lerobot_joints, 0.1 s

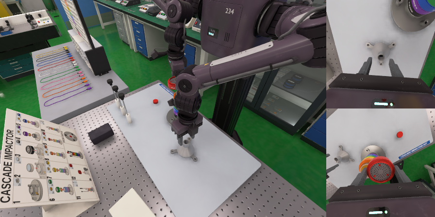R joints 117 18 -107 120 -71 18 36, 359 -24 225, 0 -1 -100, -43 -90 0, 76. L joints 108 36 -127 103 -61 8 61, 472 189 107, 0 0 -100, -100 5 0, 50. Torso joints 761. Base. Camera 728 465 652, -36 -62 -70, -82 56 -7
{"right_j1.pos": 117.4, "right_j2.pos": 18.3, "right_j3.pos": -106.8, "right_j4.pos": 119.7, "right_j5.pos": -70.7, "right_j6.pos": 18.4, "right_j7.pos": 36.2, "right_grip.pos": 69, "left_j1.pos": 107.6, "left_j2.pos": 36.4, "left_j3.pos": -127.4, "left_j4.pos": 102.8, "left_j5.pos": -60.9, "left_j6.pos": 8.1, "left_j7.pos": 60.7, "left_grip.pos": 45, "t1.pos": 761.3, "forward.pos": 0.0, "left.pos": 0.0, "turn_left.pos": 0.0}

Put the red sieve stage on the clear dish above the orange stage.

{"right_j1.pos": 116.6, "right_j2.pos": 11.8, "right_j3.pos": -104.9, "right_j4.pos": 114.0, "right_j5.pos": -71.1, "right_j6.pos": 19.6, "right_j7.pos": 37.6, "right_grip.pos": 61, "left_j1.pos": 107.1, "left_j2.pos": 36.3, "left_j3.pos": -127.5, "left_j4.pos": 102.7, "left_j5.pos": -60.5, "left_j6.pos": 7.4, "left_j7.pos": 60.9, "left_grip.pos": 45, "t1.pos": 761.4, "forward.pos": 0.0, "left.pos": -0.1, "turn_left.pos": 0.0}
